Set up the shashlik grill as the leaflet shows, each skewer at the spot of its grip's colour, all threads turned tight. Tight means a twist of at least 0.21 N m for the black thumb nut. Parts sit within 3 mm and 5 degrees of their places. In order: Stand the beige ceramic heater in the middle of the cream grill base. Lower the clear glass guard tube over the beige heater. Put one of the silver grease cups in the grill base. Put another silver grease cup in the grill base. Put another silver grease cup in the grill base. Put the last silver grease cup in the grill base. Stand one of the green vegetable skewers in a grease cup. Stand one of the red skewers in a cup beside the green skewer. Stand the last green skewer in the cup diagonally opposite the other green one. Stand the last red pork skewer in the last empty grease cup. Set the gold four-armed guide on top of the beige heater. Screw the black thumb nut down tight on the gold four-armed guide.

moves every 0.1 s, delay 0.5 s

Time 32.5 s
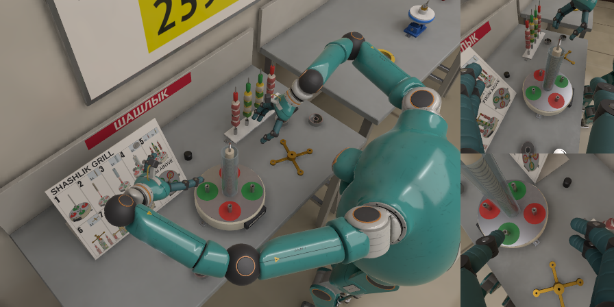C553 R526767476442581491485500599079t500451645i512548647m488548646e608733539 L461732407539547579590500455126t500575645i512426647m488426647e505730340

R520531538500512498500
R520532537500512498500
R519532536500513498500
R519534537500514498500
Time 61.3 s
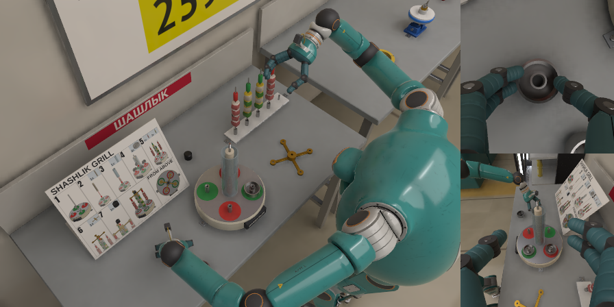C553 R535721482438547437429500570074t500454646i512544647m488546646e619746542 L451825393487587548596500527051t500534645i512469647m488464647e515753322

hold
hold
Lt500499500
hold
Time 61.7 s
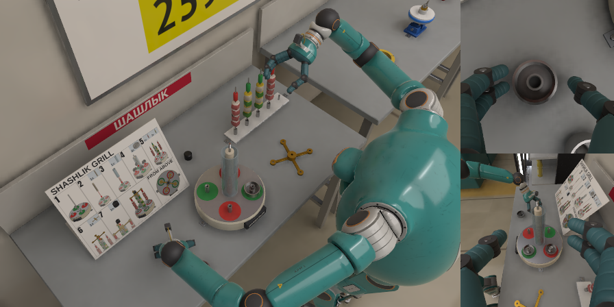C553 R535721482438547437429500570074t500454646i512544647m488546646e619746542 L451826393487587548596500527070t500545645i512457647m488457647e515753322

L500501500
L499503499
L498506499
L498507499
L499506499
L499503499
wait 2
Lt500496500i500504500m500504500
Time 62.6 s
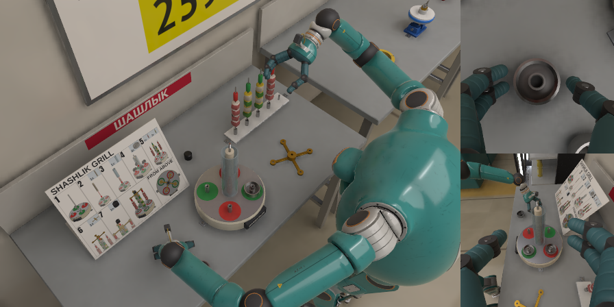C553 R535721482438547437429500570074t500454646i512544647m488546646e619746542 L450828393487587548596500527070t500544645i512457647m488457647e515755323

Lt500495500i500505500m500505500
Lt500495500i500505500
Lt500495500i500505500m500505500
Lt500495500i500505500m500505500
Lt500495500i500505500m500505500
Lt500495500i500505500m500505500
